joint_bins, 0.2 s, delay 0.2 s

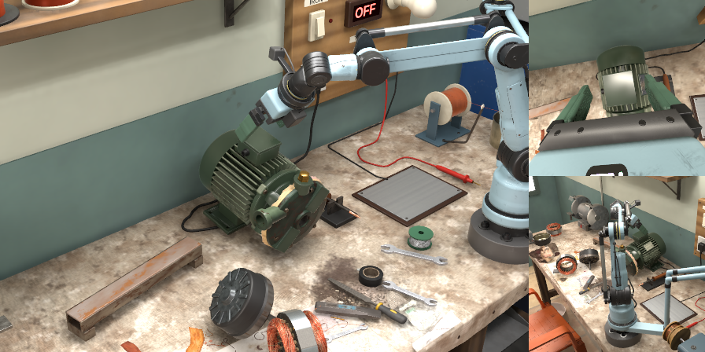R joints -13 20 95 -34 68 -117, 526 10 256, 48 -42 -77, -68 -74 -2, 94. Camera 433 1403 965, 5 -86 -51, -100 -7 2

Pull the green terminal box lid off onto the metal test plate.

129 129 131 128 128 127 217
